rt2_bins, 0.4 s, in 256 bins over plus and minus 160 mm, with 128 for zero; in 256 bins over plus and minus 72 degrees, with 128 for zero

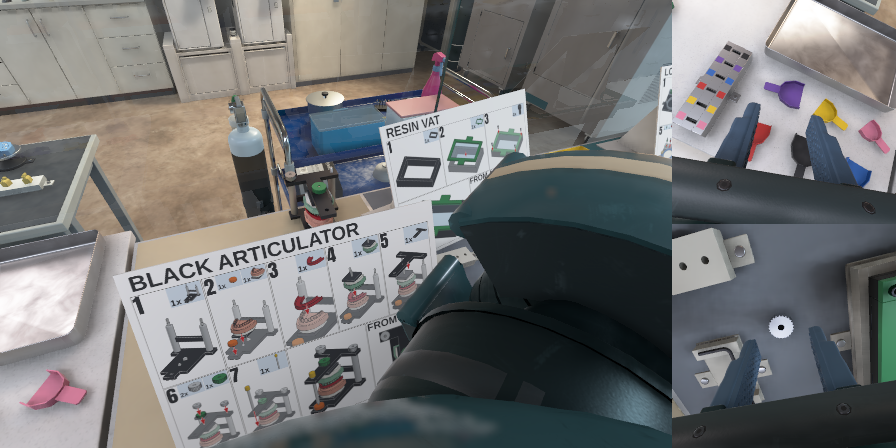R 90 -615 906, 0 -1 -100, -50 -87 1, 45. L 541 388 1139, 68 -19 -71, -26 -97 0, 43. Base. Head -49 43. Camera 84 -62 1417, 48 -55 -69, -75 -66 0

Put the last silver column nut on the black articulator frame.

0 131 128 106 128 128 129 150 128 128 128 128 128 128 155 128 128 128 128 128
